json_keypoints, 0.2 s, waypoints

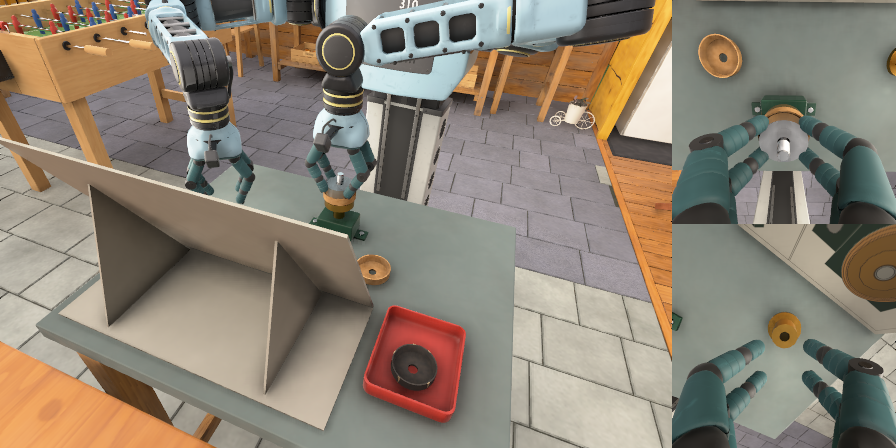R 490 -147 73, -1 0 -100, 65 -76 0, 37, tips 18 -26 131, 19 27 131, -19 27 131, -19 -26 131. L 405 42 107, 0 0 -100, 10 -100 0, 28, tips 19 22 130, 19 -22 130, -19 -23 131, -19 22 130. Base. Camera 900 278 458, -70 -34 -63, -46 89 3
{"right": {"points": [491.2, -146.2, 192.8, 471.9, -125.3, 72.9, 508.9, -168.2, 72.8], "thumb": [18.2, -26.3, 131.1], "index": [18.6, 26.6, 130.9], "middle": [-18.6, 26.9, 131.2], "ring": [-18.6, -26.3, 130.9]}, "left": {"points": [405.5, 41.4, 226.6, 407.3, 17.8, 106.6, 402.6, 65.3, 106.7], "thumb": [18.7, 21.7, 130.1], "index": [18.6, -22.2, 130.5], "middle": [-18.6, -22.7, 130.6], "ring": [-18.6, 22.4, 130.4]}, "base": [0.0, 0.0, 0.000]}

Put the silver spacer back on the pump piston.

{"right": {"points": [490.3, -146.6, 192.8, 471.3, -125.6, 72.8, 508.7, -168.4, 72.8], "thumb": [18.2, -26.1, 130.6], "index": [18.6, 27.0, 131.0], "middle": [-18.6, 27.2, 130.8], "ring": [-18.6, -26.7, 130.7]}, "left": {"points": [405.3, 42.0, 224.6, 407.4, 17.5, 104.7, 402.5, 65.6, 104.5], "thumb": [18.8, 23.6, 130.1], "index": [18.6, -24.3, 130.5], "middle": [-18.6, -24.7, 130.7], "ring": [-18.6, 24.5, 130.4]}, "base": [-0.2, 0.4, 0.000]}
